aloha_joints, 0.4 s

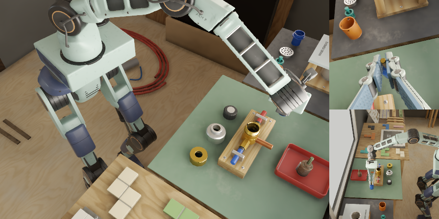R joints -28 64 -20 60 -112 -73 -117, 600 394 110, -17 69 -71, 97 24 0, 9. Torso joints 357. Base. Camera 800 -339 851, -46 43 -78, 68 73 0
[-0.484, 1.119, -0.348, 1.042, -1.951, -1.271, -2.036, 0.06, 0.357, 0.000, 0.000, 0.000]

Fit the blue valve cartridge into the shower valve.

[-0.622, 0.770, -0.383, 1.586, -1.718, -0.827, -1.918, 0.00, 0.357, 0.000, 0.000, 0.000]
